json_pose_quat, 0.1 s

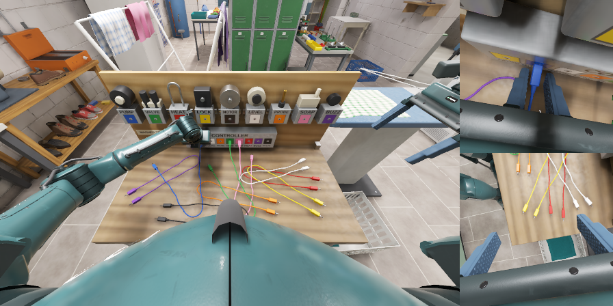R 377 -401 315, -2 43 -90, 100 0 -2, 110. L 595 131 85, 52 0 -85, 0 -100 0, 23. Base. Head 0 49. Camera 108 0 575, 66 0 -75, 0 -100 0
{"right": {"position": [0.377, -0.401, 0.315], "rotation": [0.163, -0.689, -0.690, -0.152], "gripper": 0.110}, "left": {"position": [0.595, 0.131, 0.085], "rotation": [0.002, 0.963, 0.000, 0.271], "gripper": 0.023}, "base": [0.000, 0.000, 0.000], "head": [0.000, 0.851]}

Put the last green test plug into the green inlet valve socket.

{"left": {"position": [0.589, 0.132, 0.091], "rotation": [0.001, 0.963, 0.004, 0.271]}}
